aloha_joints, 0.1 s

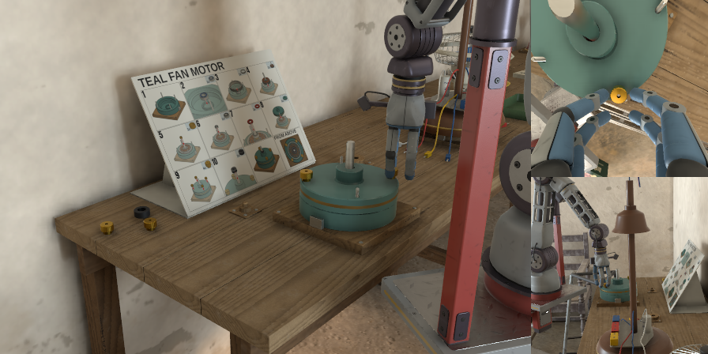R joints -15 4 140 0 36 45, 630 82 110, 1 0 -100, 86 -51 1, 28, tips 18 -22 147, 18 22 147, -18 21 147, -18 -21 146. Torso joints 298. Base. Camera -348 608 530, 90 -23 -38, -26 -97 0
[-0.254, 0.066, 2.436, -0.002, 0.628, 0.789, 0.23, 0.018, -0.022, 0.147, 0.018, 0.022, 0.147, -0.018, 0.021, 0.147, -0.018, -0.021, 0.146, 0.298, 0.000, 0.000, 0.000]

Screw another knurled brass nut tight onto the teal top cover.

[-0.241, 0.087, 2.410, 0.000, 0.642, 0.250, 0.23, 0.018, -0.022, 0.147, 0.018, 0.023, 0.147, -0.018, 0.021, 0.146, -0.018, -0.022, 0.147, 0.298, 0.000, 0.000, 0.000]
